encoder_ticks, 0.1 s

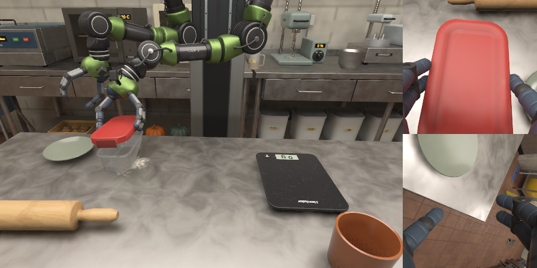R joints 43 -24 129 0 -103 5, 313 -446 134, 45 -50 -74, 50 -55 67, 65, tips 0 -42 146, 12 40 146, -12 40 146. L joints -65 14 76 -24 -39 147, 439 -269 104, 72 5 -69, 0 -100 -8, 92, tips 0 55 146, 12 -54 147, -12 -54 147. Torso joints 813. Camera 1020 -4 387, -88 -5 -46, -6 100 0
2532,1779,3511,2047,881,2108,65,0,-42,146,12,40,146,-12,40,146,1304,2212,2908,1780,1606,3724,92,0,55,146,12,-54,147,-12,-54,147,813

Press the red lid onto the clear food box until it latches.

2533,1780,3510,2047,881,2107,65,0,-42,146,12,40,146,-12,41,146,1305,2212,2907,1781,1606,3722,77,0,36,146,12,-39,147,-12,-39,147,813
